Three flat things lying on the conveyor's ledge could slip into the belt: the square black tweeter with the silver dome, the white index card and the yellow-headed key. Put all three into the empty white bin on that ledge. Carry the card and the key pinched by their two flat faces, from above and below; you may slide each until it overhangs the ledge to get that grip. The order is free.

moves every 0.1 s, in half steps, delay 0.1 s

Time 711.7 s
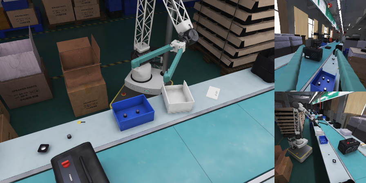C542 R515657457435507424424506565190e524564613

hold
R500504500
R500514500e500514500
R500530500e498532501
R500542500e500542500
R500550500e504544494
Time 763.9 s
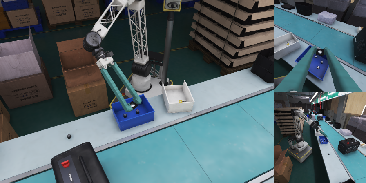C542 R499707446554570454435501424049e498596603

R595496553500476496500
R595498553501476497500
R596500554501476497500
R594500555501476497500
R593502558500476496500
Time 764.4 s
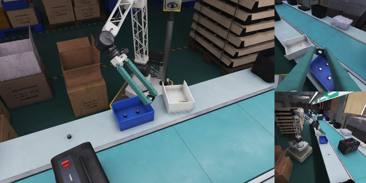C542 R525707460563569466451501413049e503595610

R592504559500476496500
R592504559501476497500
R592506560499476498500
R591506561498476496500
R589508562500476496500
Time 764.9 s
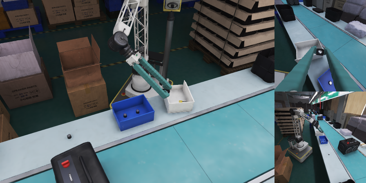C542 R550708476570569479470500405049e508594616

R586510561500476496500
R581510559501476497500
R572510555501480497500
R553508542501484497500
R532504525498490496500
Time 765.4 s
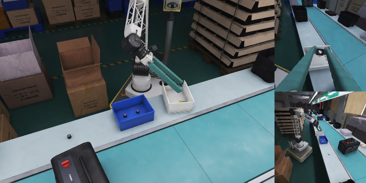C542 R571711492573568492489500401049e510594620

R514502511
hold
hold
hold
R502508499
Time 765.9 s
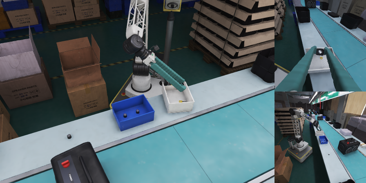C542 R574711494574567494492500400049e510594620

R504520498
R508536498
R512550497
R513560499
R512564501
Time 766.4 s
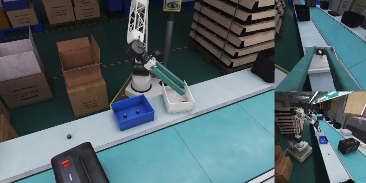C542 R576720494575566494492500400049e510594616

R507564501501500502500
R504560500
R503546501
R501534502
R498520501
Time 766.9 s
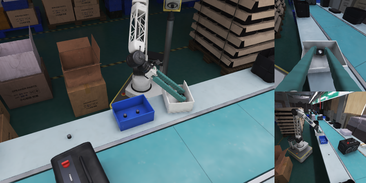C542 R578736494575566495492500400049e509595607

R498510501
hold
hold
hold
R500500500500500500517
